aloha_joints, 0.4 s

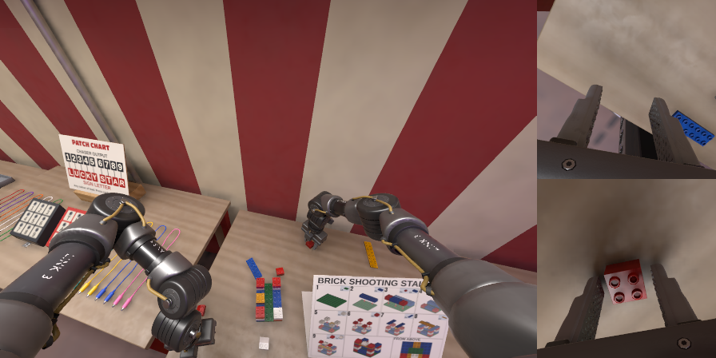R joints 66 16 -112 45 -53 2 1, 581 -261 19, 0 0 -100, -84 -54 0, 46. L joints 74 13 -130 135 -68 -41 30, 248 177 132, 0 0 -100, 2 -100 0, 46. Torso joints 900. Base. Head -6 40. Camera 135 -9 826, 76 -8 -64, -10 -99 0
[1.297, 0.233, -2.264, 2.351, -1.186, -0.713, 0.519, 0.42, 1.146, 0.278, -1.949, 0.785, -0.934, 0.034, 0.024, 0.42, 0.900, 0.000, 0.000, 0.000, -0.100, 0.701]

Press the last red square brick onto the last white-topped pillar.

[1.297, 0.234, -2.264, 2.351, -1.186, -0.713, 0.518, 0.42, 1.146, 0.283, -1.946, 0.798, -0.930, 0.022, 0.029, 0.06, 0.900, 0.000, 0.000, 0.000, -0.100, 0.701]
